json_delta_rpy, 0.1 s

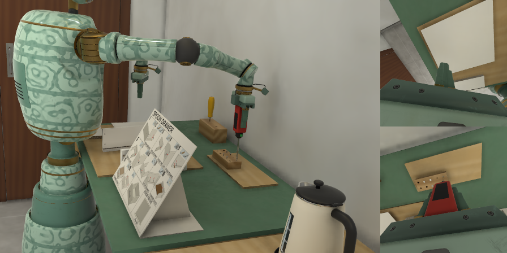R 568 -438 197, -1 0 -100, -22 -98 1, 42. L 447 196 177, 1 3 -100, -72 -69 -3, 0. Base. Camera -505 -1662 644, 54 79 -28, 84 -55 7

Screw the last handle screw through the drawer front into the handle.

{"right": {"position": {"x": 0.4, "y": 0.1, "z": 1.5}, "grip": 0.29}}
